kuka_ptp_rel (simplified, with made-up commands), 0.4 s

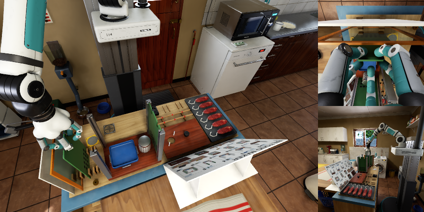R joints 29 48 86 0 46 -155, 590 -295 255, 0 0 -100, -59 81 0, 36, tips 0 -26 147, 23 -7 146, 16 21 147, -15 21 147, -25 -8 147. Torso joints 987. Base. Camera 940 -98 757, -60 25 -76, 35 94 4

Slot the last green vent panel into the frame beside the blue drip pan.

PTP_REL {A1 -0.33, A2 -0.21, A3 0.45, A4 0.00, A5 -0.25, A6 0.33}
GRIP(20.5)
SET_thumb({thumb_x 0.0, thumb_y 8.3, thumb_z 0.1})
SET_index({index_x -8.9, index_y 2.8, index_z 0.1})
SET_middle({middle_x -5.6, middle_y -6.7, middle_z 0.2})
SET_ring({ring_x 5.6, ring_y -5.9, ring_z 0.2})
SET_little({little_x 6.3, little_y 2.1, little_z 0.1})
